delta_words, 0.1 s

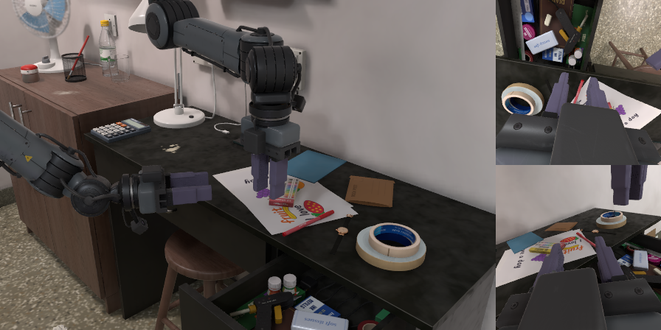R -86 426 838, 98 0 19, 19 0 -98, 50. L 37 385 754, 0 100 0, -69 0 73, 30. Base. Camera 660, 0 41 91, 100 0 0

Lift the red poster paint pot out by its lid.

R down 20 tipaway 0 L left 1 down 20 B500500500
